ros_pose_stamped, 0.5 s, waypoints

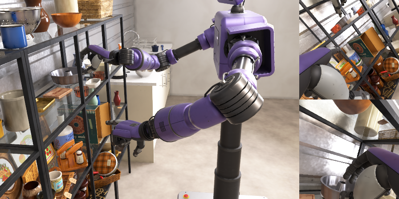R 950 -4 531, 74 -9 -66, 53 -52 67, 40, tips 26 49 217, 41 115 220, 11 115 219, -17 70 115, -37 68 104. L 598 400 210, 33 -21 -92, -79 48 -39, 104, tips 59 -31 218, 46 -251 169, 9 -71 112, -17 -66 102, -39 -65 95. Camera 267 1652 983, 14 -92 -36, -99 -15 -2
right_pose: {position: {x: 0.9503, y: -0.0041, z: 0.5315}, orientation: {x: 0.806, y: 0.427, z: 0.335, w: 0.236}}
right_gripper: {position: 0.0403}
right_thumb: {thumb_x: 0.0261, thumb_y: 0.0487, thumb_z: 0.2173}
right_index: {index_x: 0.0415, index_y: 0.1152, index_z: 0.2195}
right_middle: {middle_x: 0.0110, middle_y: 0.1152, middle_z: 0.2195}
right_ring: {ring_x: -0.0171, ring_y: 0.0703, ring_z: 0.1151}
right_little: {little_x: -0.0369, little_y: 0.0682, little_z: 0.1043}
left_pose: {position: {x: 0.5980, y: 0.4005, z: 0.2100}, orientation: {x: -0.480, y: 0.854, z: -0.175, w: 0.096}}
left_gripper: {position: 0.1042}
left_thumb: {thumb_x: 0.0586, thumb_y: -0.0306, thumb_z: 0.2177}
left_index: {index_x: 0.0464, index_y: -0.2513, index_z: 0.1695}
left_middle: {middle_x: 0.0093, middle_y: -0.0707, middle_z: 0.1120}
left_ring: {ring_x: -0.0171, ring_y: -0.0659, ring_z: 0.1025}
left_little: {little_x: -0.0390, little_y: -0.0655, little_z: 0.0955}

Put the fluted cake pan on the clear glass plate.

right_pose: {position: {x: 0.8396, y: 0.0110, z: 0.5452}, orientation: {x: 0.749, y: 0.519, z: 0.363, w: 0.194}}
right_thumb: {thumb_x: 0.0262, thumb_y: 0.0479, thumb_z: 0.2174}
right_index: {index_x: 0.0411, index_y: 0.1160, index_z: 0.2191}
right_middle: {middle_x: 0.0110, middle_y: 0.1159, middle_z: 0.2195}
right_ring: {ring_x: -0.0171, ring_y: 0.0707, ring_z: 0.1150}
right_little: {little_x: -0.0365, little_y: 0.0684, little_z: 0.1042}
left_pose: {position: {x: 0.5977, y: 0.3999, z: 0.2107}, orientation: {x: -0.480, y: 0.854, z: -0.175, w: 0.097}}
left_gripper: {position: 0.1037}
left_thumb: {thumb_x: 0.0586, thumb_y: -0.0301, thumb_z: 0.2178}
left_middle: {middle_x: 0.0093, middle_y: -0.0703, middle_z: 0.1120}
left_ring: {ring_x: -0.0172, ring_y: -0.0660, ring_z: 0.1027}
left_little: {little_x: -0.0379, little_y: -0.0649, little_z: 0.0962}
